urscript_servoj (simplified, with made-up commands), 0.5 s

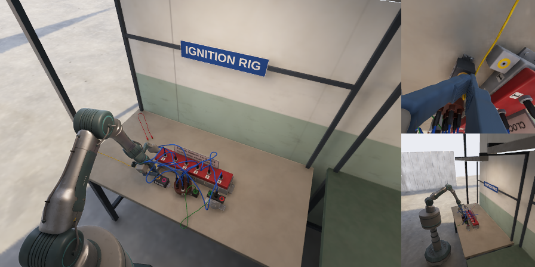R joints 5 58 101 -57 26 150, 579 -137 69, 6 -38 -92, 98 -18 13, 0. Torso joints 330. Base. Camera -141 -449 1179, 70 5 -71, 9 -100 2
servoj([0.0826, 1.0121, 1.7714, -0.9980, 0.4545, 2.6216])
rq_move(255)
set_torso([0.330])
set_base([0.000, 0.000, 0.0000])

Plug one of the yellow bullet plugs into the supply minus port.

servoj([0.1257, 0.9846, 1.8225, -0.9953, 0.3295, 2.5996])
set_base([0.000, 0.000, 0.0002])
